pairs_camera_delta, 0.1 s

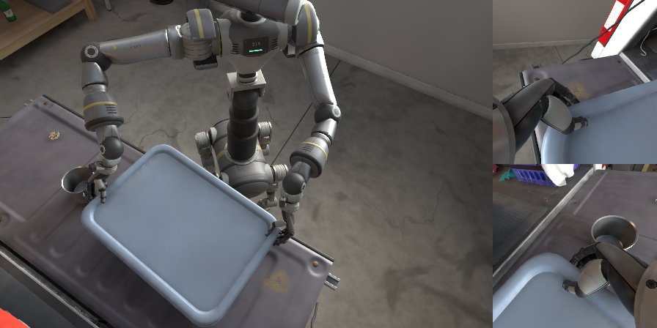R -510 125 1063, 11 98 19, -88 0 47, 29, tips 14 22 104, 22 65 105, 5 62 106, -9 36 47, -19 36 43. L 87 249 1024, -72 63 30, -67 -74 -4, 23, tips 14 -20 105, 16 -58 106, 0 -53 107, -11 -47 102, -23 -46 91. Camera 1132, 5 -53 -85

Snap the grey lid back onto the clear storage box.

R: position x=+1 y=+0 z=+1 rotation rx=-0.2 ry=-0.8 rz=-0.8 grip=-15 thumb thumb_x=-4 thumb_y=+38 thumb_z=-19 index index_x=-4 index_y=-26 index_z=-7 middle middle_x=+0 middle_y=-19 middle_z=-9 ring ring_x=+0 ring_y=+0 ring_z=+0 little little_x=+0 little_y=+0 little_z=+0 | L: position x=+1 y=-1 z=+0 rotation rx=-0.1 ry=+1.0 rz=-0.2 grip=-15 thumb thumb_x=-2 thumb_y=-45 thumb_z=-23 index index_x=+1 index_y=+31 index_z=-13 middle middle_x=+5 middle_y=+20 middle_z=-12 ring ring_x=+1 ring_y=+4 ring_z=-1
